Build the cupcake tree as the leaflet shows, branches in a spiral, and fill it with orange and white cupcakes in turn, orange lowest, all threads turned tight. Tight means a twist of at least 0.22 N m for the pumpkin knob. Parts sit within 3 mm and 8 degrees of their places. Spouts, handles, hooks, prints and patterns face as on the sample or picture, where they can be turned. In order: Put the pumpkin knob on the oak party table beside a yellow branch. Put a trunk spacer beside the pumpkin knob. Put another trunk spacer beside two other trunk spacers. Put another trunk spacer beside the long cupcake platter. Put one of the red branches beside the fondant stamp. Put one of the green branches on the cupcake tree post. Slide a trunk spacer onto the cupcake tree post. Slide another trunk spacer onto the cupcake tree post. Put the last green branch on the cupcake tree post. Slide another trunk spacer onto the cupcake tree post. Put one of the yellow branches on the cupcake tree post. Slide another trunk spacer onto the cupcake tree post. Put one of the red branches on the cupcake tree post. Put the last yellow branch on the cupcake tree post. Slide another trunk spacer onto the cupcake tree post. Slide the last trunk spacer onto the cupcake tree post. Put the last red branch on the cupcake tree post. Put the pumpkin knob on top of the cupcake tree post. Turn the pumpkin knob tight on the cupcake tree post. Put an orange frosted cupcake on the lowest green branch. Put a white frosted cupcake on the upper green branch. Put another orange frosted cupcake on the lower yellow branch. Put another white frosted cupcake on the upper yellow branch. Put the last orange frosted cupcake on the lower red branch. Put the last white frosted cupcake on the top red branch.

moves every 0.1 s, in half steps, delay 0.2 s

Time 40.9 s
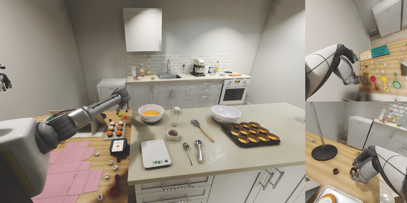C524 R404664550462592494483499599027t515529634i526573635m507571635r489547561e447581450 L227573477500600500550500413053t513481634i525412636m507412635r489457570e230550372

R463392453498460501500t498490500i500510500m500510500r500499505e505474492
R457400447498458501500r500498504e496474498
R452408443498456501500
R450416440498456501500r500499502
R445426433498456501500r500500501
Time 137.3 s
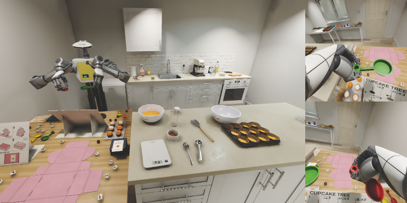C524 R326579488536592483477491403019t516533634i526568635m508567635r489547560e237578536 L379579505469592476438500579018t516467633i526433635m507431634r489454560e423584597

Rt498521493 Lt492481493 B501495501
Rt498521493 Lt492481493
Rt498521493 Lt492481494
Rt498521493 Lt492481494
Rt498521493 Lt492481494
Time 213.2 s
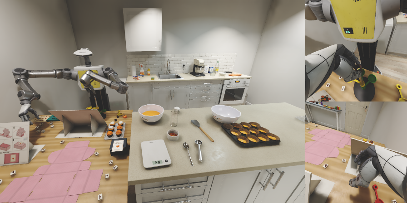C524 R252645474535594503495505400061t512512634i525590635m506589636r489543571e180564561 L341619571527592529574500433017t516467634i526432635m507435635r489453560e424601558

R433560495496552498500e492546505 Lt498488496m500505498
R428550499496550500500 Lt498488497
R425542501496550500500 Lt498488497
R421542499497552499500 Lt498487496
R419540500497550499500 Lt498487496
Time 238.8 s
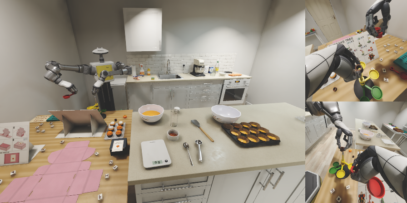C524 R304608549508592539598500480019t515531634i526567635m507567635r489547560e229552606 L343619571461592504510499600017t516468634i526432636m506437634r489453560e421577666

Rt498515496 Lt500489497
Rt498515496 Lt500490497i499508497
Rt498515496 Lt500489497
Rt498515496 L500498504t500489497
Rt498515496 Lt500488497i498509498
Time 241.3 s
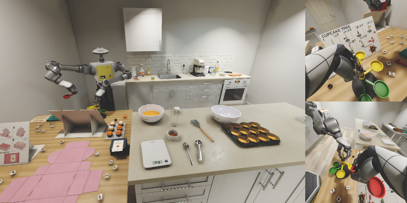C524 R304609549508592539598500480019t515531634i526567635m507567635r489547560e229553606 L344646571463593504510500600016t516466633i526432636m506437634r489454561e420592667

Rt498515496 Lt500485496m500506498
Rt498515496 Lt499486496m500505498
Rt498515496 Lt499488497i497511497m500504499
Rt498515496 Lt500495499i499505499m500502500
Rt498515496 Lt500500499i500499500m500499500
Rt498515496 Lt500501500
Rt498515496 Lm500499500
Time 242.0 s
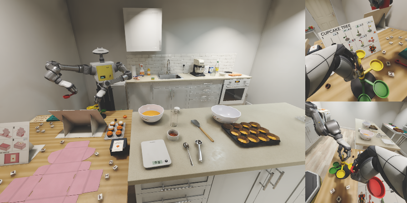C524 R304608549508592539598500480019t515531634i526567635m507567635r489547560e229553606 L344647571461592504510500600015t516466634i526431636m506437634r489454560e420593667

Rt498515496 Lt500501500i500500499m500499500
Rt498515496 Lt500502500i500498500m500497500
Rt498515496 Lt499507500i500493500m500491500r500501502
Rt498515496 Lt498510501i499490500m500487501r500501506
Rt498515496 Lt498512500i499490499m500486501r500502508
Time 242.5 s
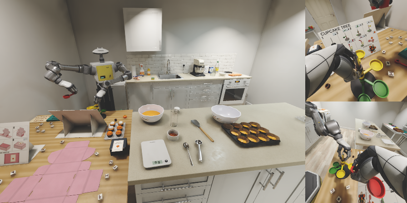C524 R304608549508592539598500480019t515531634i526567635m507567635r489547560e229553606 L344647571461592504510500600019t516468634i527430636m506436634r489454560e420593667

Rt498515496 Lt498512500i499490500m501487501r500502507
Rt498515496 Lt498511500i499490500m501488501r500501505
Rt498515496 Lm500491500r500500503
Rt498515496 Lm500495500r500500502
Rt498515495 Li500499500
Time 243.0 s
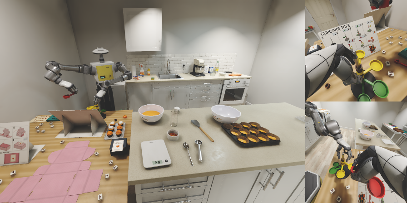C524 R304608549508592539598500480019t515531634i526567635m507567635r489547560e229553606 L344647571461592504510500600053t513484634i526414636m507415635r489457569e420593667

Rt498515495
Rt498515496
Rt497515496
R500496504t497515496 L502496503
R516476514500494500500t497515496 L523486499500498500500
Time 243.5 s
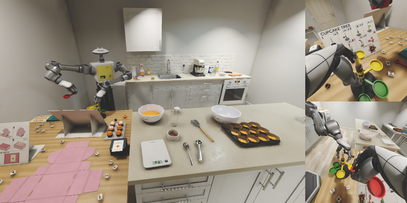C524 R304608549508592539598500480019t515532634i526567635m507567635r489547560e229553606 L344647571461592504510500600061t512488634i525411636m507411635r489457571e420593667

R537452524500486500500t497515496 L553476494500496500500
R560462535498470501500t497515496 L580476491500486500500
R576490544498452501500t497515496 L597482488500476500500
R576512541500444500500t497515495e591512456 L597504485500468500500
R570524538502442499500t497515495 L591526482498464501500
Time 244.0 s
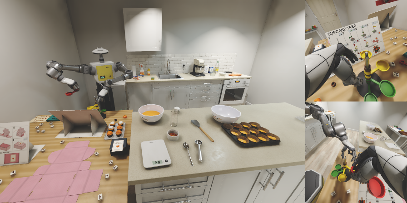C524 R309602552505592539599500488019t515531634i526567635m507567635r489547560e233551603 L352644570461592503507500600061t512488634i525411636m507411635r489457571e425591669

R563528538500442500500t498516495 L581546482500462500500
R558532539500442500500t497515496 L571560485499460498500
R561532539500442500500t498517495i499491497m500492497 L561568487499458498500e484556505
R565538542501444502500t498516495 L556574488499460498500e475556502
R562536541500452500500t497515496i499492498m500493497 L556578488499462498500e467560500
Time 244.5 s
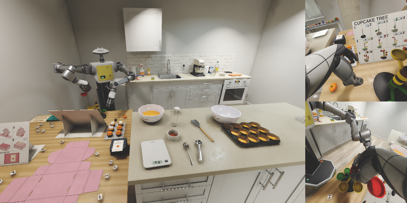C524 R329609563482592535589500546019t515532634i526567635m507567635r489547560e256557593 L379652563462592489471500596061t512488634i525410636m507410635r489457571e429599674

R553532535500462500500t498517495m500492497 L556580488498464501500e462558496
R531518523498478501500t498519494i498490497m499491496 L548570490497470499500e463546495
R510504512t497515496i498492498m500493497 L539554494499480498500e465534494
Rt497515496 L519530497499488498500e472522494
R498498504t497515496 L506510501
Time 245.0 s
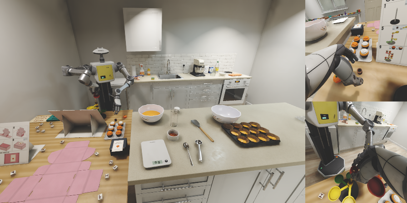C524 R343618571469592525564500577019t515532634i526567636m507567636r489547560e277563589 L395673558468592477440500580061t512488634i525410636m507410635r489457571e423613675

Rt497515496
Rt498515496
Rt498515496
Rt498515496
R499496506t498515496
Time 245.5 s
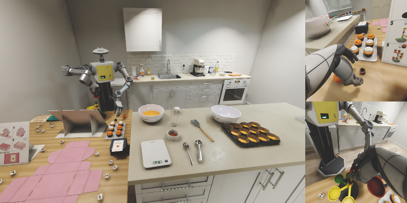C524 R343618571470592525564500577019t515531634i526567636m508567635r489547560e277563589 L398677557470592475436500577061t512488634i525410636m507410635r489457571e420616675

Rt498515496
R499496506t498515495
Rt498515495
Rt498515496
Rt498515496
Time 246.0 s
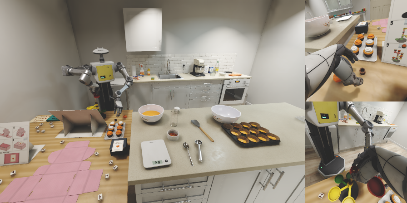C524 R343618571470592525564500577019t515531634i526567636m508567635r489547560e277563589 L398677557470592475436500577061t512488634i525410636m507410635r489457571e420616675

R500500504500500496500t498515496 L499502498t500497500i500503500m500503500
R499510506495502489500t498515496 L496516486t501494500i500506500m500506500
R496518505494504487500t498515496 L494528480t502491500i500509500m500509500
R495522503496502491500t498516495i498492497m499493497 L492536484t502489500i500510500m500511500
R498526504t498515496 L495542492t502489500i500511500m500511500
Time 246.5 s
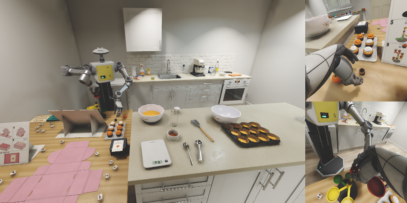C524 R344619571473593524565499576019t515531634i526567636m508567635r489547560e274563589 L397679555470592475436500577056t513486634i525413636m507413635r489457571e417616674

R502526503t498515496 L500544500t502490500i500511500m500511500
R503526505t498515496e515512498 L502536503t502490500i500511500m500511500
R500526504t498515496 L500516504t501495500i500506500m500505500
R499528503t498515495m500494497 Lt501497500i500504500m500504500
R499538503t498515495 Lt500498499i500503499m500501499
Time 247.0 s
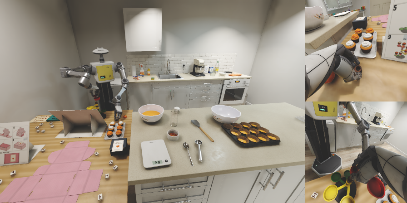C524 R343627571477595523565497576019t515531634i525567635m507567635r489547560e272566589 L396691552470592475436500577024t515470634i526430636m507430635r489457571e406621671

R502546506501500502500t498518495m500493497 Lt501489497i499507498m500505498r500500498
R502552506502500506500t499520494i499491497m500492497 Lt502481493i498510496m499508496r500500497
R502544506503500508500t499523493i499490497 Lt502478492i498511496m499509496r500500497
R502524506t499522493m499491496 Lt502479493i498512496m499510496r500500497
Rt499522493 Lt501480493i498513496r500500497
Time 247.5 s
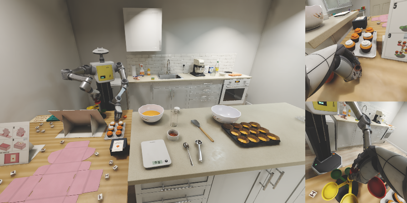C524 R343638571475594523565498576019t515531634i525566635m507567635r489547560e274572589 L396691552470592475436500577018t516468634i526433635m507434635r489457569e405621671

Rt499522493 Lt501480494r500500497
Rt499522493 Lt501480493r500499497
Rt499522493 Lt501480493r500499497
Rt499522493 Lt501479493r500499497
Rt499522493 L500496507t501479493r500499497
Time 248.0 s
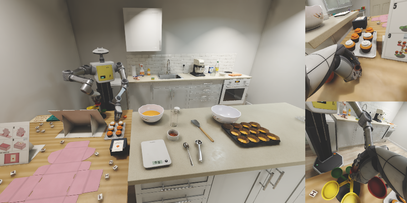C524 R343642571474593524565499576019t515531634i526566635m506567635r489547560e276574588 L396691552470592475436500577017t516467633i525433635m506434635r489456565e406621671

Rt499523493 Lt501479493
Rt499522493 Lt501480493r500499499
Rt499523493 Lt501480493r500498499
Rt499523493 Lt501480493
Rt499519494i499492497m500493497 L500494507t501480493
Rt499508498i499497499m500497499 L500468507500502500500t501480493
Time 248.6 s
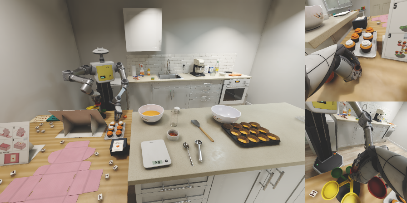C524 R343642571474593524565499576019t515531634i526566635m506566635r489547560e276574588 L396691552470592475436500577017t516467633i525433635m506434635r489453560e406621671

Rt500499500i500501500m500501500 L497436507500504500500t500480494e535466499
L491408508500510500500t500480494e548450498
R500494504i500501500 L485394510501520502500t500480494e551440498
R498466504t500500499i500501500m500502500e507482500 L478388510501526502500t500480493m500508497e546434497
R493430504t500499500i500502500m500503500e499462503 L472388511500530500500t500480493e538432497
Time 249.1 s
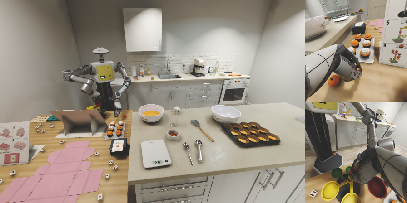C524 R343642571474593524565499576022t515529634i526567635m507567635r489547560e276574588 L396679553470592476439501579017t516467634i525433635m506434635r489453560e415615672

R473404503498502501500t499495500i500507500m500508500r500499502e481454503 L463390517500532500500t500481494i498512496e532426494
R451398501t499491500i500511500m500512500r500498506e461454506 L457394518501534502500t500481494e522428493
R421432496501504502500t498490500i500513500m500513500r500497507e443470508 L448398519501534502500t500481494e512432490
R398482492503506501500t498489500i500512500m500511500r500498507e428490510 L441404519500534500500t499482494m500507497
R388526489503506501500t498490500i500511500m500510500r500499506e427508511 L433410522500536500500t499482494
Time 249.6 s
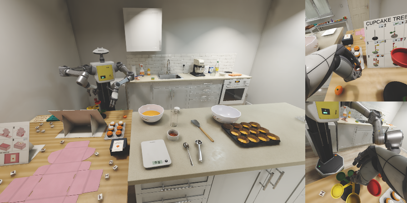C524 R336621571474594524566500575039t514522634i526576635m507578635r489545563e269564590 L386647556463592486466501594017t516467634i525433635m506435635r489453560e427597672

R394552487501506502500t499494500m500506500e437518512 L430416524501536502500t499482494i499511496
R403568489502508503500 L423424528501534502500t499482494
R411576491502508503500r500500501 L415432531501532502500t499482494
R413580490499506503500 L407444533501530502500t499481494
R414584488498506501500 L403458534500528500500t499481494i497511497m500508497
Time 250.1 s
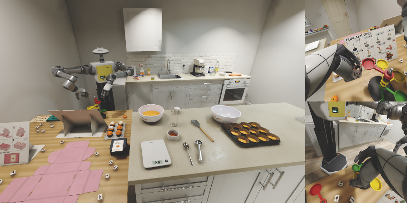C524 R309631568474593527571499571061t512512634i526589635m507589635r489543571e248565594 L369627562461592497494501600017t516467634i526433635m506434635r489453560e427581670

R420588490500506500500e483536504 L413478532500522500500t499481494
R421590489499506503500 L427498528501516502500t499481494
R429594489499506503500 L459504517501510502500t499482494m500507497
R435596492498506501500 L487502509t499483495
R449586495498506501500 Lt498483495
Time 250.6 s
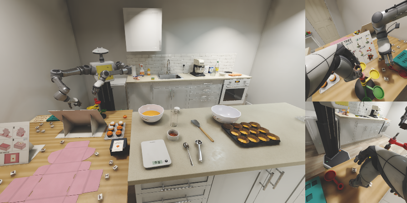C524 R284658564475592530575499566062t512511634i526589635m507590635r489543571e239574597 L344619571462592507517500598017t516467634i525433636m506434635r489453560e421577666

R466574495e523550492 Lt498484495m500506497
R483544499 Lt498484495i499510496
R497514502498500501500 Lt498484495i499510497
R500498504 Lt498483495
Lt498482494i498511496m500507497
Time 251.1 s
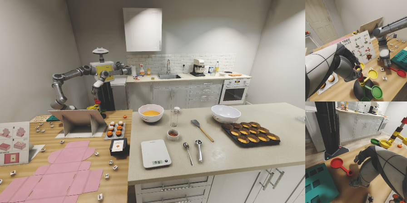C524 R274677562476592531578499563062t512511634i526589635m507590635r489543571e240586596 L343619571461592507518500598017t516468634i525433635m506435635r489453560e421577666

Lt498482494i498511496
Lt498482494
R501496502 L501498502t498481494
R503496501 L501500502t498481494
L501498502t498481494
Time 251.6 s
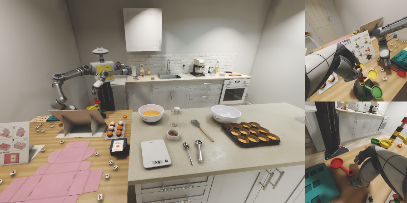C524 R273677563476592530578500563062t512511634i526589635m507590635r489543571e240586596 L343619571461592507518500598017t516467634i526433635m507434635r489453560e420577666

Lt498481494
Lt498481494
Lt498481494
R499502510t501503500i500497500m500497500 L500502504500500496500t498481494
R500516522t501507500i500494500m500494500 L500510504497500488500t498481494
R499530529t502510500i500490500m500491500 L499518506496500483500t498481494
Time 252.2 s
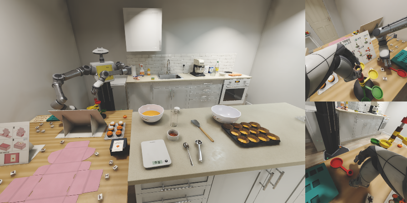C524 R274677562476592530578500563062t512511634i526589635m507590635r489543571e240586596 L343619571461592507518500598017t516467634i526433635m507434635r489453560e420577666

R498538523t502511500i500489500m500490500 L498522504t498481494
R500542514t502510500i500489500m500489500 L499526503t498481494
R503542508t502509500i500489500m500489500 L502526503t498481494
R503534505t501509500i500495500m500490500 L502526503t498481494e492512495
R500516504t501507500i500495500m500495500 L500526504t498481494
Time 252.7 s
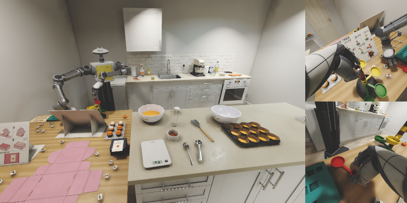C524 R273686567475592530578500563037t514524634i526576635m507577635r489543571e239590597 L343625571469595506518500598017t516467634i526433635m507434635r489453560e419578665

Rt500503500i500497500m500497500 L499524506t498481494
Ri500498499 L499520506t498481494
Rt500508498i499496499m500495498r500500498 L500516504t498481494
Rt501516495i498493498m500492497r500500497 L502516503t498481494
Rt501518494i498492497m500492496r500500497 L502516503t498481494
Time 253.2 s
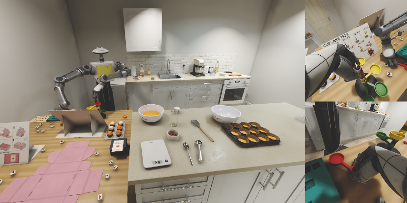C524 R274691567476592530578500563022t515531634i526569636m507569636r489543571e241594597 L343632571469595506518500598017t516467634i526433635m507434635r489453560e418582665

Rt501518494i499490497m500490496r500500497 L500516504t498481494i498511496
Rt501514496i499491498m500491497r500500497 L500514504t498481494
Rt501513496r500500497 Lt498481494
Rt501513497r500501497 Lt498481493i498512496
Rt501513497i499492498r500501497 Lt498480493
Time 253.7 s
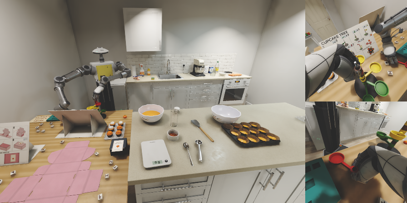C524 R274691567476592530578500563019t516533633i526569635m507568635r489543567e241594597 L343637571469595506518500598017t516467634i526433635m507434635r489453560e418585665

Rt501513497i499493498m499493497r500501497 Lt498480493
R500484504t500511497i499495498m499494497r500501497 Lt499488497i498507498m500505498
R502448503500504500500t500510498m499495498 Lt500498500i499501500m500501500
R504412502500514500500t500509498i499496499r500501499e470444505 Lt500501500i500499500m500499500
R509392503500528500500t500511497i499495499r500502499e458426513 L500498504
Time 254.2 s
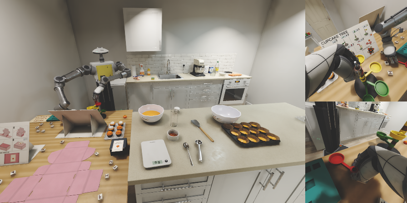C524 R274690567476592530578500563019t515532634i526568636m507567635r489545562e241593597 L343637571469595506518500598017t516467634i526433635m507434635r489453560e418585665

R514384503500538500500t501513496i499494498m500494497e451430520 L512490504t500501500i500499500m500499500
R518386503502544499500t500513496e454434525 L539472508m500499500
R525390505502548499500t500512496e455440529 L568464521t499504500i500497500m500496500
R532394506502550499500t500514496i499492498m500492497e458444531 L591472539501502502500t499507500i499493499m500490500r500502504
R535398506502552499500t501518494i499490497m500490496e461446535 L600488557501504502500t498510500i499489499m500488500r500503507e578490555
